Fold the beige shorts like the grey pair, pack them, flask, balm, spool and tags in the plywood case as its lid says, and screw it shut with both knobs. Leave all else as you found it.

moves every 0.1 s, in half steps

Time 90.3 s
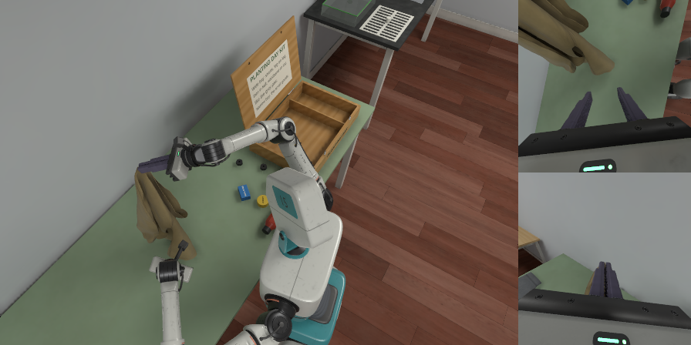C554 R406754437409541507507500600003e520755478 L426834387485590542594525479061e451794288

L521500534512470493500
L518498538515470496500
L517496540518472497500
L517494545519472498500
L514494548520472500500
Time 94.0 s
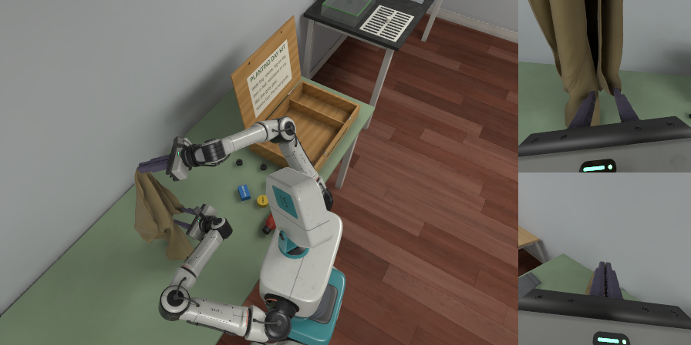C554 R406754437409541507507500600003e520755478 L422841442431554549545479587044e438794342

L500498500
hold
hold
L500500500
hold
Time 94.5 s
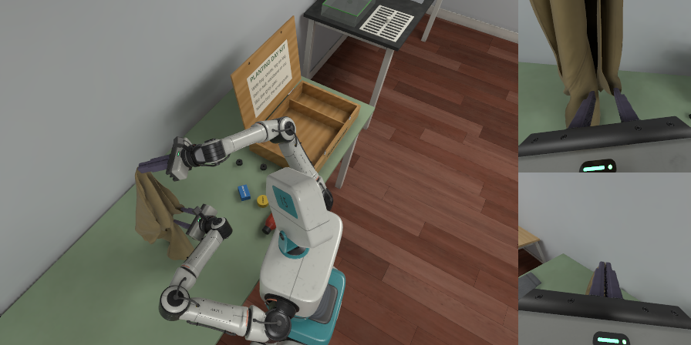C554 R406754437409541507507500600003e520755478 L422841442431554549545479587044e438794342

hold
hold
hold
hold
hold
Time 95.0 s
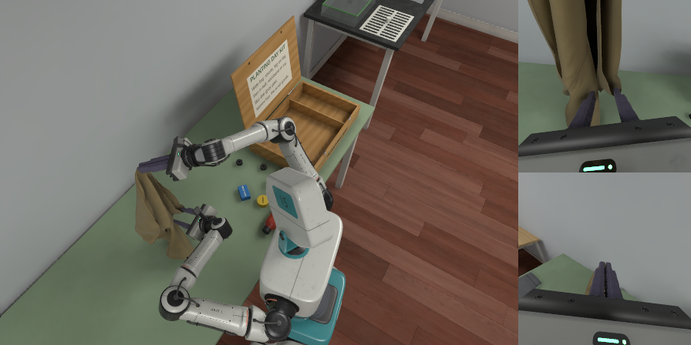C554 R406754437409541507507500600003e520755478 L422841442431554549545479587044e438794342

hold
hold
hold
hold
hold
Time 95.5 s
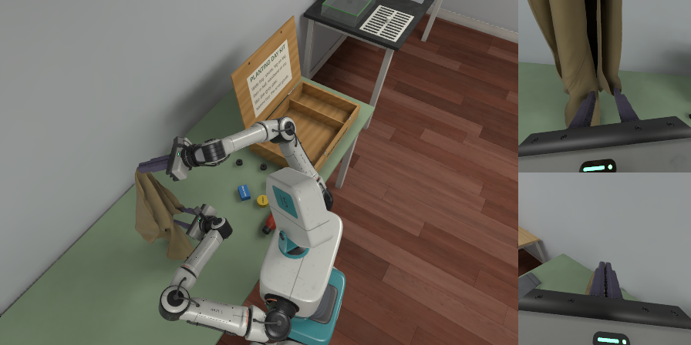C554 R406754437409541507507500600003e520755478 L422841442431554549545479587044e438794342

hold
hold
hold
hold
hold
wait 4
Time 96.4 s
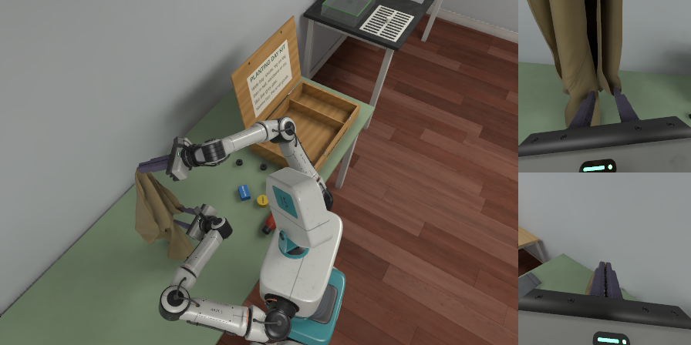C554 R406754437409541507507500600003e520755478 L422841442431554549545479587044e438794342

hold
hold
hold
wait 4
L508492494
L519486488
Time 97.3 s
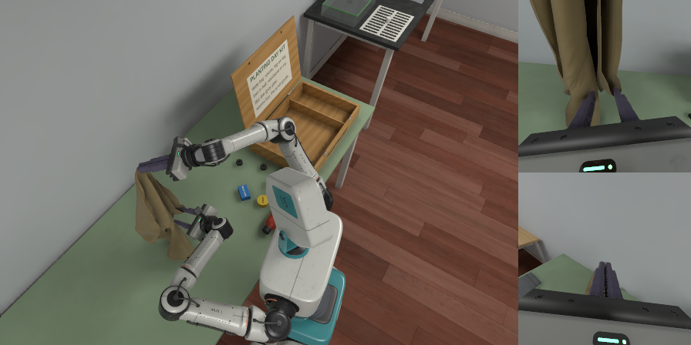C554 R406754437409541507507500600003e520755478 L424840441431554549545479587044e438793341

R502498499 L529480486
L534476488
L534478492494490502500
L530482498489482505500
L525486507489482505500
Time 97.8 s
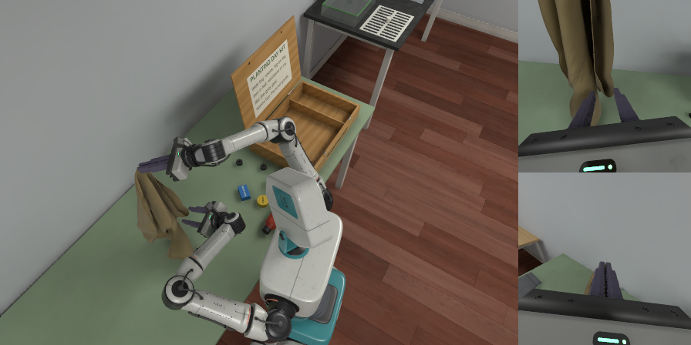C554 R406754437409542507507500600003e520755478 L432835439426554540538484591044e441788348

L517492508491484504500e526476556
L508498503e515486530
hold
hold
L500500500
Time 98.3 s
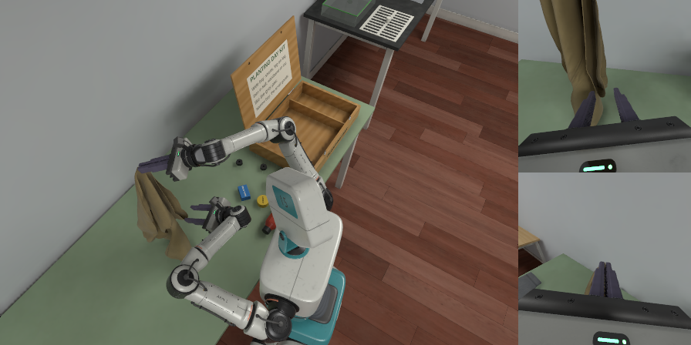C554 R406754437409541507507500600003e520754478 L434834440424555534533488594044e444785355

hold
hold
hold
hold
hold
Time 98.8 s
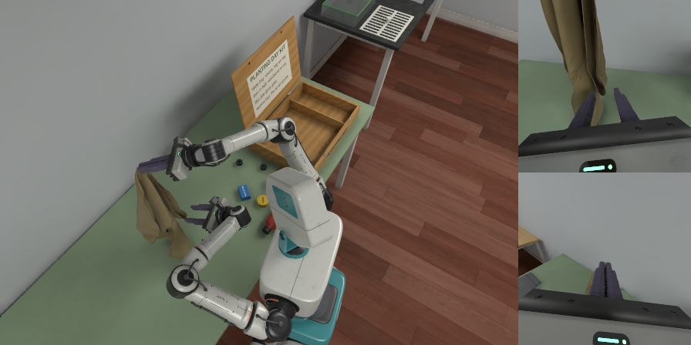C554 R406754437409541507507500600003e520754478 L434834440424555534533488593044e444785355

hold
hold
hold
hold
hold
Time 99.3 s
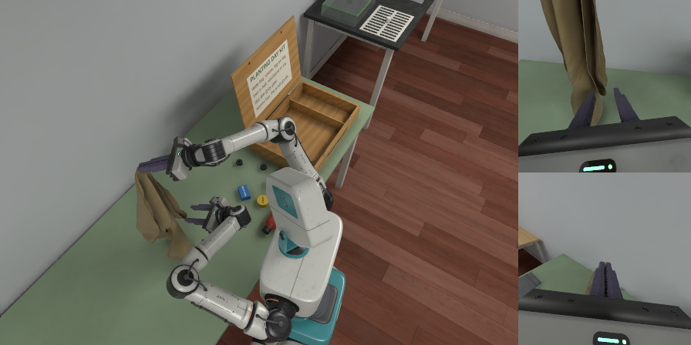C554 R406754437409541507507500600003e520754478 L434834440424555534533488593044e444785355

hold
hold
hold
hold
hold
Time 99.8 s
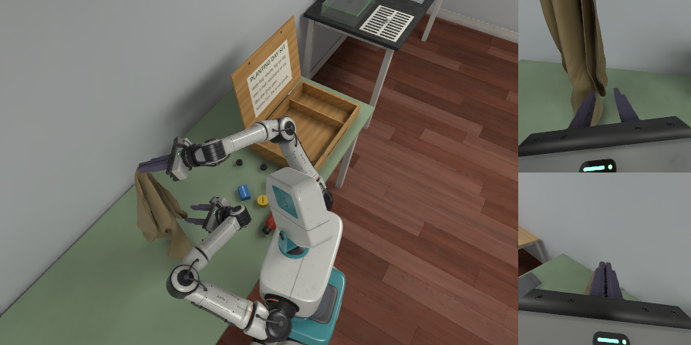C554 R406754437409541507507500600003e520754478 L434834440424555534533488593044e444785355

hold
hold
hold
hold
hold
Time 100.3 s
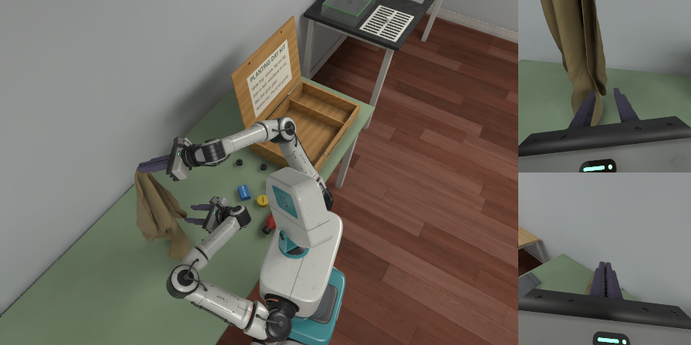C554 R406754437409541507507500600003e520754478 L434834440424555534533488593044e444785355

hold
hold
hold
hold
hold
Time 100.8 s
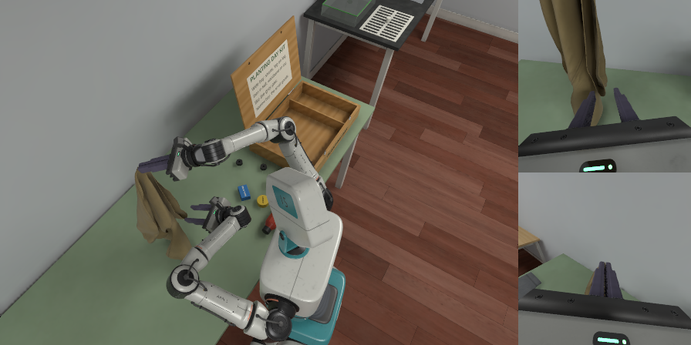C554 R406754437409541507507500600003e520754478 L434834440424555534533488593044e444785355

hold
hold
hold
hold
hold
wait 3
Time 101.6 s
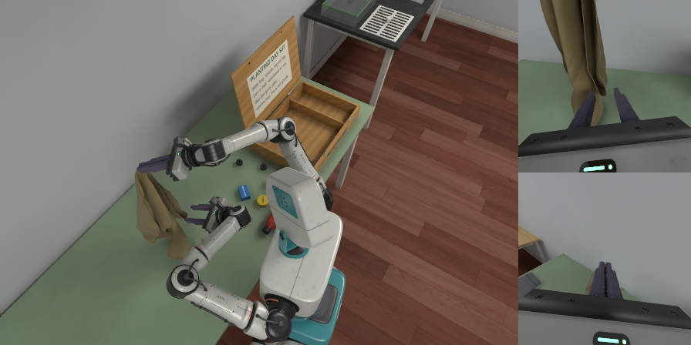C554 R406754437409541507507500600003e520754478 L434834440424555534533488593044e444785355

hold
hold
hold
hold
hold
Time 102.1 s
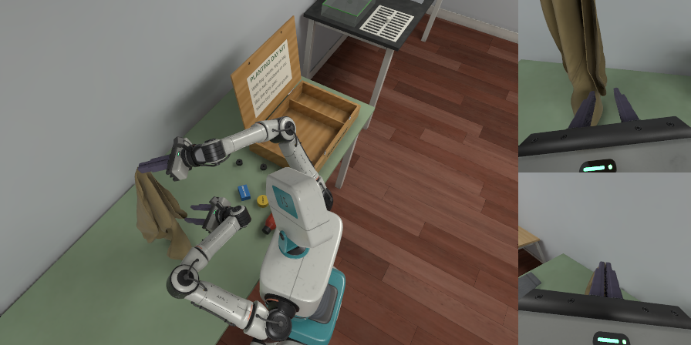C554 R406754437409541507507500600003e520754478 L434834440424555534533488593044e444785355

hold
hold
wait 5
L497504499501500502503
L492510501501500502506
L486514504
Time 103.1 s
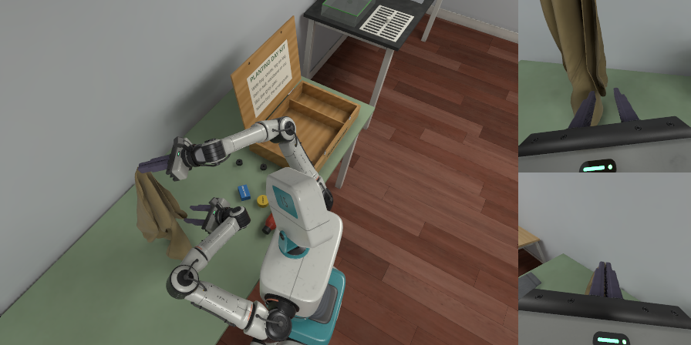C554 R406754437409541507507500600003e520754478 L433835440423554535533488593044e444786355

L482516503
L478518505
L479518507
L480516509
L480514509
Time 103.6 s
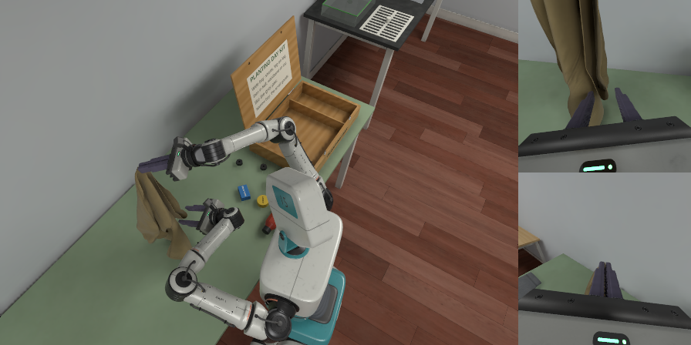C554 R406754437409541507507500600003e520754478 L427840442423554535533488593050e443789354

L483512507
L489510505
L493504503
hold
hold
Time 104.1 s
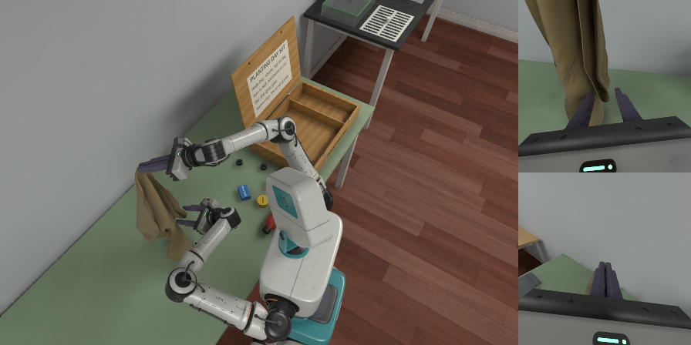C554 R406754437409541507507500600003e520754478 L424842443423554535533488593050e442791354

hold
hold
hold
L503500501
hold
hold
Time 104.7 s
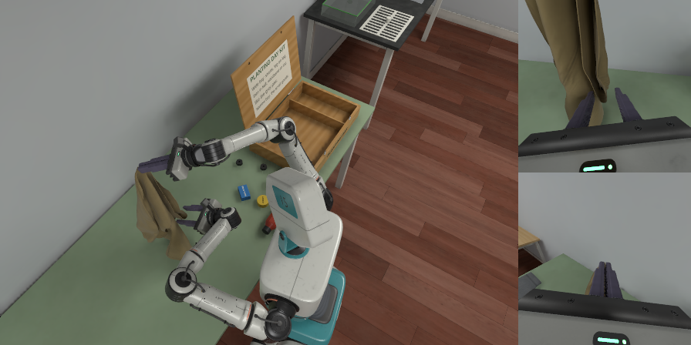C554 R406754437409541507507500600003e520754478 L424842443423554535533488593050e442791355

hold
hold
hold
hold
hold
hold
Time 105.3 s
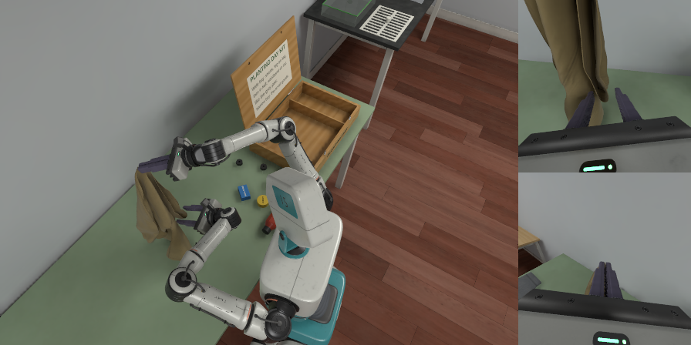C554 R406754437409541507507500600003e520754478 L424842443423554535533488593050e442791355

hold
hold
hold
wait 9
L499498498500498500494
L497496499500498500488
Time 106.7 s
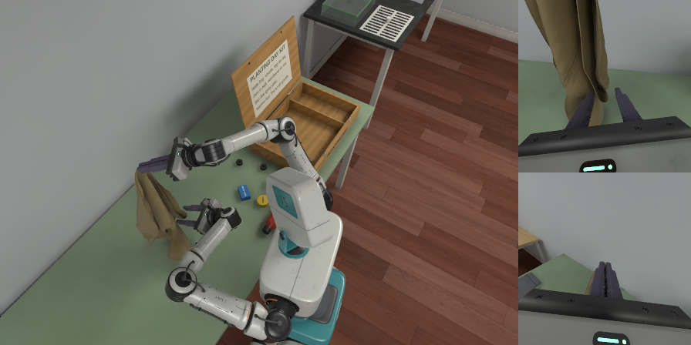C554 R406754437409541507507500600003e520754478 L424842443423554534533488594050e442791355

L498494501
L497496499500500500460
L497496499500500500460
L497496499500500500466
hold
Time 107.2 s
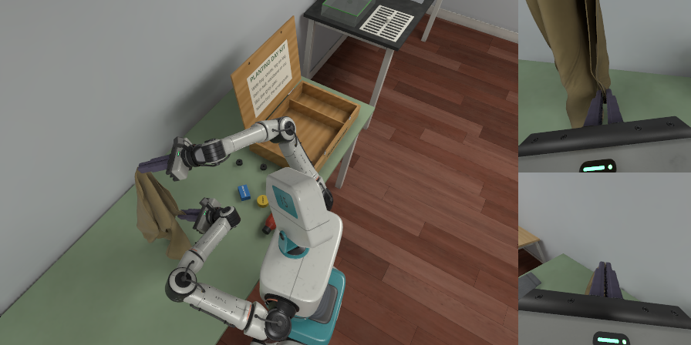C554 R406754437409541507507500600003e520754478 L424841443423554534533488594010e442790354

hold
hold
hold
hold
hold
